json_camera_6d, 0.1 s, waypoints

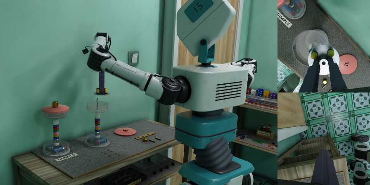R 340 122 1913, -3 98 21, 44 21 -87, 0. L -192 -17 1598, -3 98 22, -16 -22 96, 21. Base. Camera 621, 3 -98 -21
{"right": {"position": [0.340, 0.122, 1.913], "rotation": [0.897, -0.064, 0.437, 0.440, 0.205, -0.874], "gripper": 0.000}, "left": {"position": [-0.192, -0.017, 1.598], "rotation": [-0.987, 0.004, -0.159, -0.156, -0.218, 0.963], "gripper": 0.021}, "base": [0.000, 0.000, 0.000]}

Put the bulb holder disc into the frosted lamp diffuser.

{"right": {"position": [0.339, 0.123, 1.913], "rotation": [0.897, -0.069, 0.437, 0.441, 0.207, -0.873], "gripper": 0.000}, "left": {"position": [-0.209, -0.004, 1.563], "rotation": [-0.987, 0.006, -0.159, -0.157, -0.216, 0.964], "gripper": 0.000}, "base": [0.000, 0.000, 0.000]}
